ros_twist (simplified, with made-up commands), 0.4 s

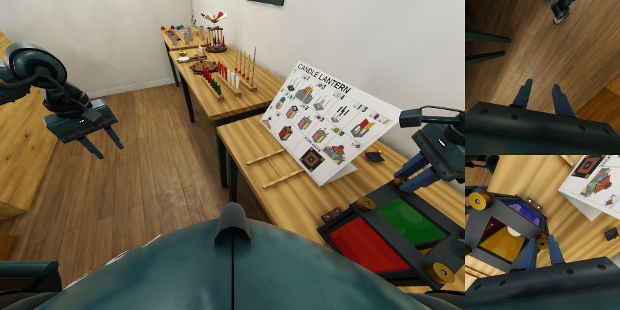R 289 -376 201, -1 0 -100, 96 -27 -1, 22. L 400 339 182, -1 0 -100, -72 70 0, 40. Base. Head 0 49. Camera 107 0 490, 66 0 -75, 0 -100 0

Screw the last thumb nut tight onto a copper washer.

right_twist: {linear: {x: -0.002, y: 0.000, z: -0.001}, angular: {x: -0.03, y: -0.02, z: -2.12}}
right_gripper: {position: 0.000}
left_twist: {linear: {x: 0.000, y: 0.000, z: 0.000}, angular: {x: 0.00, y: 0.00, z: 0.00}}
left_gripper: {position: 0.040}
cmd_vel: {linear: {x: 0.000, y: 0.000}, angular: {z: 0.000}}
head: {pan: 0.00, tilt: 0.00}
